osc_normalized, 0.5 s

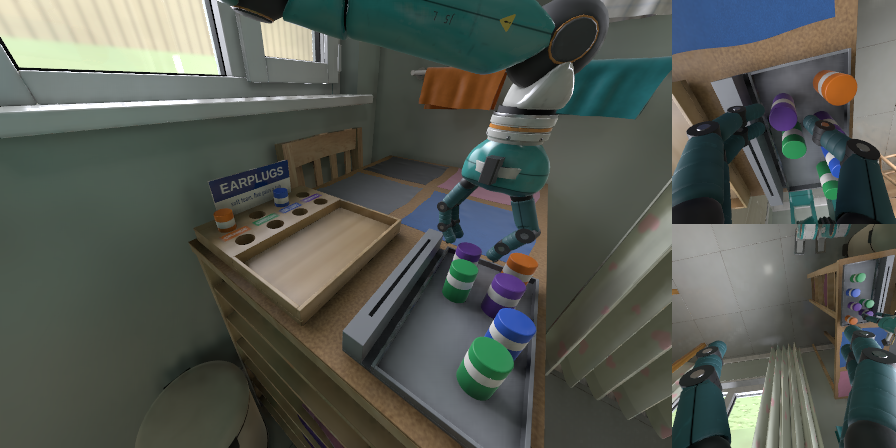R 428 -270 465, 0 0 -100, 0 100 0, 126, tips 0 -75 146, 12 74 147, -12 74 147. L 515 117 77, 0 0 -100, -15 -99 0, 43, tips 0 30 146, 12 -29 146, -12 -29 146. Base. Head 46 31. Camera 171 64 277, 59 61 -52, 72 -70 0

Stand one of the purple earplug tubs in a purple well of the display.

[0.000, 0.000, 0.000, 0.000, 0.000, 0.000, -1.00, 0.000, 0.000, 0.000, 0.000, 0.000, 0.000, 0.000, 0.000, 0.000, -0.009, 0.002, -0.102, 0.000, 0.000, 0.000, 0.32, 0.000, 0.000, 0.000, 0.000, 0.000, 0.000, 0.000, 0.000, 0.000, 0.000, 0.000, 0.000, 0.000, 0.000]
